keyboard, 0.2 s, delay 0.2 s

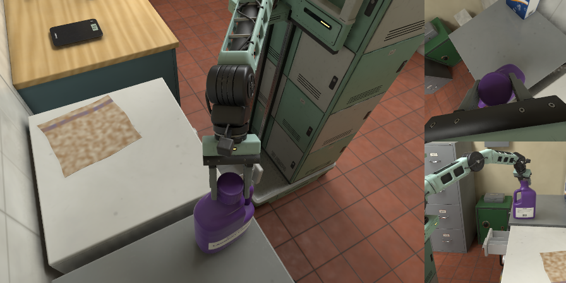R 52 520 261, 4 83 -56, -100 0 -6, 57. Camera 1642, 2 80 60, 100 -3 0

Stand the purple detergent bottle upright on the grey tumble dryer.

> f1 x10
